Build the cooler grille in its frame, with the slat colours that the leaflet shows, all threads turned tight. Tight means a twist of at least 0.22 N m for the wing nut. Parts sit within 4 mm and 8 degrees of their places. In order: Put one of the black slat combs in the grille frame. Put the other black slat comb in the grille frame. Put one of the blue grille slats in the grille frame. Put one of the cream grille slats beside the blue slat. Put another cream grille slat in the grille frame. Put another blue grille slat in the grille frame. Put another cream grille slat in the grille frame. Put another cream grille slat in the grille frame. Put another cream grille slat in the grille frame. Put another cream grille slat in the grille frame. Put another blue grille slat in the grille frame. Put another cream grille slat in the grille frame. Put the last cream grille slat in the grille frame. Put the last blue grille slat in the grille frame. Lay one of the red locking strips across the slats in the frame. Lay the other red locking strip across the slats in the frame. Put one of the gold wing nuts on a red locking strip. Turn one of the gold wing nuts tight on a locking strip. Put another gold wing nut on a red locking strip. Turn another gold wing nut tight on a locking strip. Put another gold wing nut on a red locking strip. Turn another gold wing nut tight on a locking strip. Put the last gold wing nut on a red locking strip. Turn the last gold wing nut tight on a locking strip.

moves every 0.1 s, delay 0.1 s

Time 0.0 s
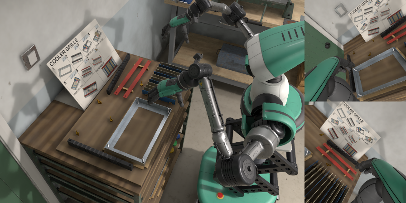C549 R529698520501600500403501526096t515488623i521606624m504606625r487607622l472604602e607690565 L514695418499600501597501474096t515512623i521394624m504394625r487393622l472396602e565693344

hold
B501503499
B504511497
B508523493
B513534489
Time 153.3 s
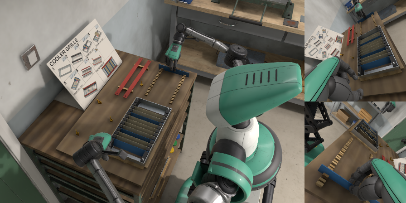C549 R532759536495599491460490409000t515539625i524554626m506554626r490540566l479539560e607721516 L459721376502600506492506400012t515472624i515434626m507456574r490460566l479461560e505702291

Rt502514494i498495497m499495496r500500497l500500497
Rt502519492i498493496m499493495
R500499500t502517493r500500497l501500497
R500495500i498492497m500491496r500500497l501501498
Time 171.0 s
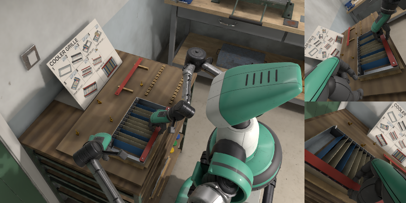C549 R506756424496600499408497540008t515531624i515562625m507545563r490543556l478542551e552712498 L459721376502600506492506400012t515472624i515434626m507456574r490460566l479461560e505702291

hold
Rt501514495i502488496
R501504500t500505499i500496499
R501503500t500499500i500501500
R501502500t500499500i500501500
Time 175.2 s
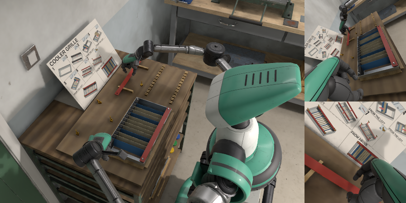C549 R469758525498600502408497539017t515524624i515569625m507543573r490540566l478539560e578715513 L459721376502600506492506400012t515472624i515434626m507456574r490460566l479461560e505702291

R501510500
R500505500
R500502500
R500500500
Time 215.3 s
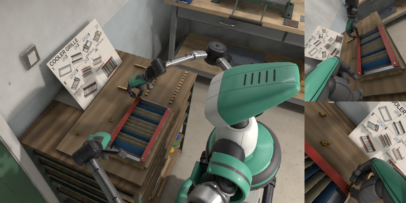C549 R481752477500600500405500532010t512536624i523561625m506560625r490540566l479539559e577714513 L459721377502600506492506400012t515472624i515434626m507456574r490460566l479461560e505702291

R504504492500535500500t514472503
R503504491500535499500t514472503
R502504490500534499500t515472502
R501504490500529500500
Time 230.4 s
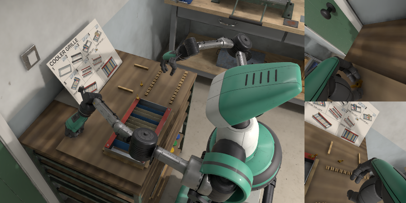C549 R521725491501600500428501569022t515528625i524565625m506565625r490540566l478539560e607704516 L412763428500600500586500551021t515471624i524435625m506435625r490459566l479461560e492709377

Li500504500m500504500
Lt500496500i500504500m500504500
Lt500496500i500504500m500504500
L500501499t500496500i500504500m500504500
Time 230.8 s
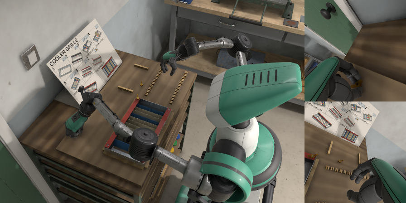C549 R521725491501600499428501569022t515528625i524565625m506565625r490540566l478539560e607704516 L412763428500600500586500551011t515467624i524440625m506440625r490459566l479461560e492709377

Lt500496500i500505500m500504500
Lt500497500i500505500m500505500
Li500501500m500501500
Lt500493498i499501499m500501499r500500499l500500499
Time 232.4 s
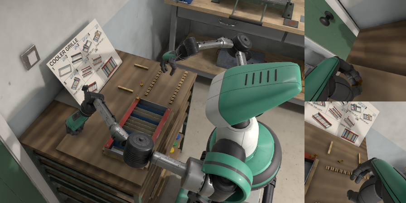C549 R521724491501600499428501569022t515528625i524565625m506565625r490540566l478539560e607704516 L416757426500600500595500532006t515465624i524444625m506443625r490459557l479459552e487700362

L525492486500536499500
L526492487500537499500t501491498r500499499
L525492487500537499500
L525492487501537499500e504498450
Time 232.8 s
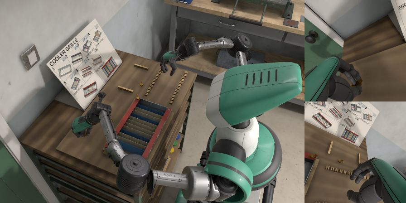C549 R521725491501600499428501569022t515528625i524565625m506565625r490540566l478539560e607704516 L425755421500600500599500488006t515464624i524443625m506443625r490458556l478459551e485696343

L525492487501537499500e506499456
L524493487501537500500
L524493487500537500500
L524492486500537499500
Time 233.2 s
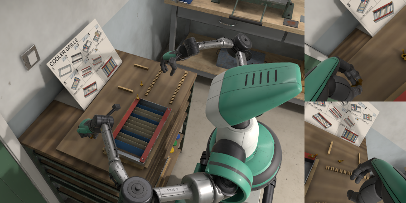C549 R521725491501600499428501569022t515528625i524565625m506565625r490540566l478539560e607704516 L435752416499600500580501440006t515464625i524443625m506443625r490458556l478459551e487696324

L524492487500537499500
L523493487500536499500
L523494487500536499500e505508485
L521494488501533499500
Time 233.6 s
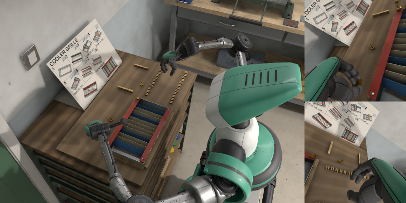C549 R521724491501600499428501569022t515528625i524565625m506565625r490540566l478539560e607704516 L445749410499600500540500408006t515464625i524443625m506443625r490458556l478459551e490701313

L516495491501526499500
L510498494500517499500
L505499498500508499500
hold
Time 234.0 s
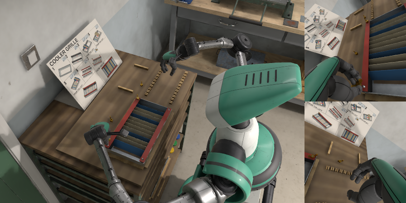C549 R521725491501600499428501569022t515528625i524565625m506565625r490540566l478539560e607704516 L451747407500600501508501400006t515464625i524443625m506443625r490458556l478459551e491704309

hold
hold
L500502499500501500500
L500504499
L500505499
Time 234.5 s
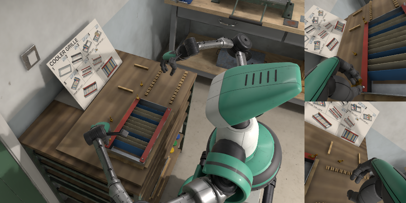C549 R521725491501600500428501569022t515528625i524565625m506565625r490540566l478539560e607704516 L452747407500600501508501400006t515464625i524443625m506443625r490458556l478459551e491704309

L500505499
L500506499
L500505500
L500505501
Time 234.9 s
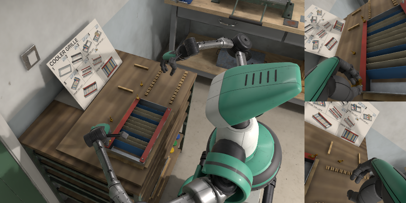C549 R521725491501600500428501569022t515528625i524565625m506565625r490540566l478539560e607704516 L451750406500600501507501400006t515464625i524443625m506443625r490458556l478459551e491705309

L499504501
L499504500
L500503500
hold
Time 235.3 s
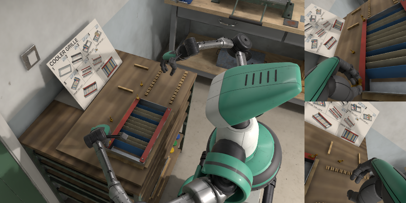C549 R521725491501600500428501569022t515528625i524565625m506565625r490540566l478539560e607704516 L451752407500600501507501400006t516464625i524443625m506444625r490458556l478459551e491706309

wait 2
L500500501t500495498i499502499m500502499
Lt500499500i500499500m500500501
L501500500t500501500m500499500
L501499499500500501500t500501500i500498500m500498500
L502498498t500502500i500498500m500497500
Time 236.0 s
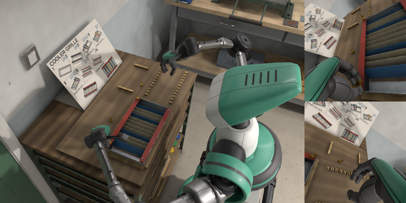C549 R521724491501600500428501569022t515528625i524565625m506565625r490540566l478539560e607704516 L451752407500600501507501400008t516466625i524442625m506444625r490458556l478459551e491706309

L504497497t500502500i500497500m500497500
L510496496t500507499i500492500m500491499r500500503l500500502
L514497494t500509499i500490500m500487499r500501504l500501503
L515498488i500492500m500488499r500503504l501502506
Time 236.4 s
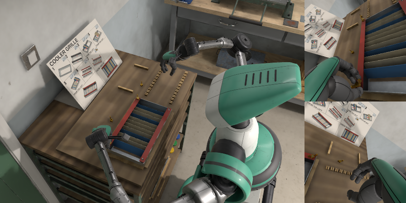C549 R521725491501600499428501569022t515528625i524565625m506565625r490540566l478539560e607704516 L453751406499600501507501400017t515470625i524438625m506437625r490458557l478459551e492706307

L511498481m500495500r500501505l500501504
L504498478m500501500r500501505l500500503e511499483
L498496479499500499500m500506500r500500504l500500502
L494491489499499499500m500508499
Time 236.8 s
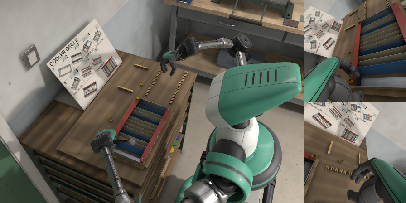C549 R521725491501600499428501569022t515528625i524565625m506565625r490540566l478539560e607704516 L457750399499600501507501400035t515477624i524430625m507423626r490460564l478460557e497705300

L489488501500497500500m499509499l501500501
L483489513500494500500m499506499r500500501l501500501
L479495519500491500500m500502500
L479503517500490500500m500498500l500501501
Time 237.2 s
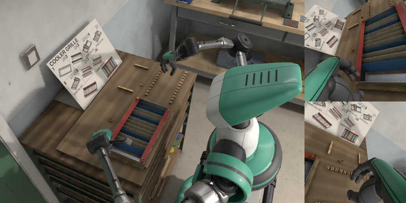C549 R521724491501600500428501569022t515528625i524565625m506565625r490540566l478539560e607704516 L452746400500600501513501401031t515477624i524430625m506432625r490460566l479460559e494704304

L484510511500490500500
L496513506500490501500
L510512503500490501500
L523506503e506497490
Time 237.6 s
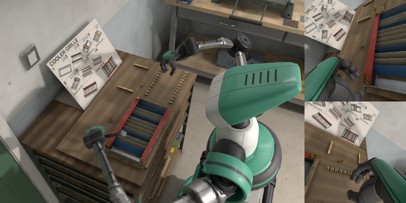C549 R521725491501600500428501569022t515528625i524565625m506565625r490540566l478539560e607704516 L448750404499600500527500404032t515477624i524430625m506430625r490460566l479461559e493704306

L530500502e507495489
L529498496500500500500
L521498487i500501500
L510498481
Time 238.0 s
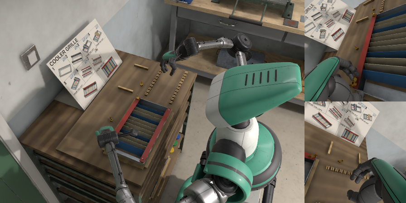C549 R521725491502600499428501569022t515528625i524565625m506565625r490540566l478539560e607704516 L457751404499600501531501405033t515477624i524430625m506428625r490460566l479461559e495703303

L502496480
L494491488500499499500m500506499
L488487498500497499500m500507499
L480488509500494500500m500506499
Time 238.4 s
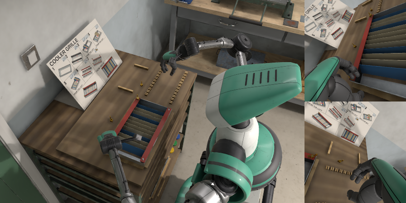C549 R521724491501600499428501569022t515528625i524565625m506565625r490540566l478539560e607704516 L459749398499600501531501405033t515477624i524430625m506427626r490460566l479461559e499704297

L475495513499491500500m500502500
L476504511499490500500m500499500
L481510507500490500500m500497500e494497510
L495512505500490501500
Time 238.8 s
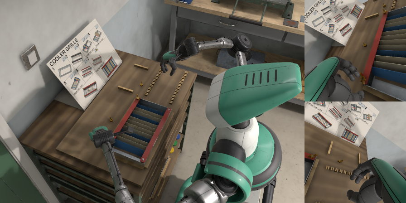C549 R521725491501600500428501569022t515528625i524565625m506565625r490540566l478539560e607704516 L450747402500600500542500409031t515477624i524430625m506432625r490460566l479461559e495703303

L509511506500491501500
L522506508500494501500
L529500509
L529498503
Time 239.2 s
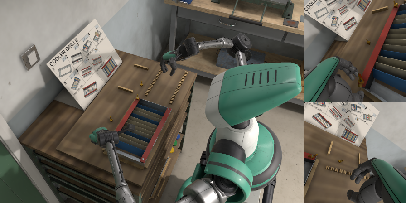C549 R521725491501600500428501569022t515528625i524565625m506565625r490540566l478539560e607704516 L451751404499600500552500415032t515477624i523430625m506429625r490460566l479461559e494702305

L523498493
L514498483m500502500
L507496480500500499500
L497491487500499499500m500506499
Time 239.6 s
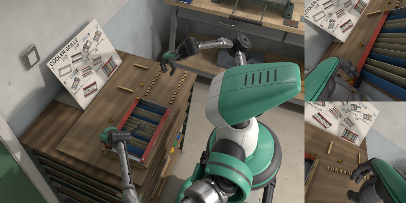C549 R521725491501600499428501569022t515528625i524565625m506565625r490540566l478539560e607704516 L461751402499600500553501415035t515477624i524430625m507425626r490460566l479461559e498703299

L489487497500497500500m500507498
L478488504500494500500m499506498e493492510
L472494507500491500500m499502499e492491515
L474503506500490500500m500499501
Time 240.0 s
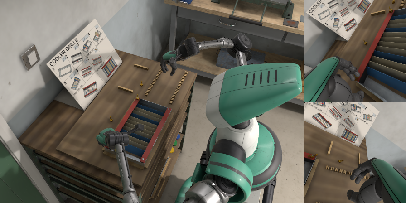C549 R521724491501600500428501569022t515528625i524565625m506565625r490540566l478539560e607704516 L457747400499600500556501417031t515477624i524430625m506432624r490460566l479461559e498702300

L481510503500490500500m500498501
L494513503500490501500m500498501
L505512506500491501500
L507507505500494501500
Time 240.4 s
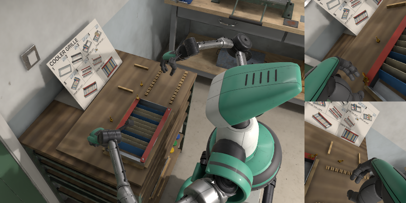C549 R521725491501600500428501569022t515528625i524565625m506565625r490540566l478539560e607704516 L449750403499600500569501427032t515477624i524430625m506430625r490460566l479461559e495701305

hold
L501500500
hold
L503500501
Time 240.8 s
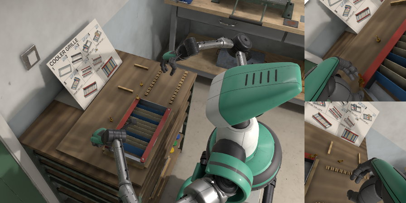C549 R521725491501600500428501569022t515528625i524565625m506565625r490540566l478539560e607704516 L451752403499600500571501430032t515477624i524430625m506430625r490460566l479461559e494701305

L513499508500500499500
L523498513
L528498509
L525498498
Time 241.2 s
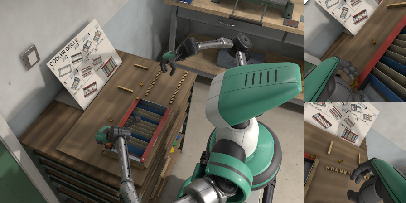C549 R521725491501600499428501569022t515528625i524565625m506565625r490540566l478539560e607704516 L458751407500600500571500430033t515477624i524429625m506427626r490460566l479461559e494700306

L518497488
L511495482m501505498e510501483
L500491486500499500500e509498489
L490487494500497500500m500506498e502495499
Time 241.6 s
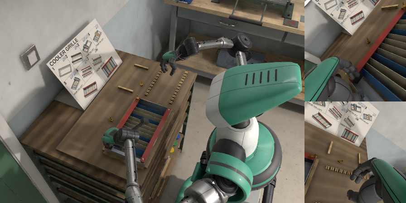C549 R521724491501600499428501569022t515528625i524565625m506565625r490540566l478539560e607704516 L463750402500600500571501430033t515477624i524430625m507428626r490460566l479461559e496701302

L478490500500494500500e497495506
L472495501500491500500m499500500
L473504499500490500500m500498501
L480509498500490500500m500498501
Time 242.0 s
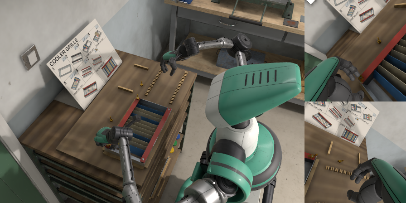C549 R521725491501600499428501569022t515528625i524565625m506565625r490540566l478539560e607704516 L454747402500600501578501437031t515477624i524430625m506431624r490460566l479461559e496699303

L493512501500490500500
L505511508500490500500
L515506518
L521501522
